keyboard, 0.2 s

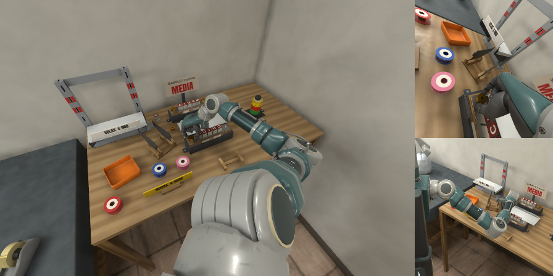R -72 569 540, -1 100 0, -96 -1 26, 11, tips 15 30 125, 15 69 125, 6 43 73, -10 40 66, -21 39 59. Base. Head -72 47. Camera 1445, 0 73 68, 100 0 0

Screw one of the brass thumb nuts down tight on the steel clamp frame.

> d1 r1 s1 x11 thumb 1 2 -2 index 1 -7 -1 middle 0 1 -1 ring 0 0 -2 little 0 1 -2
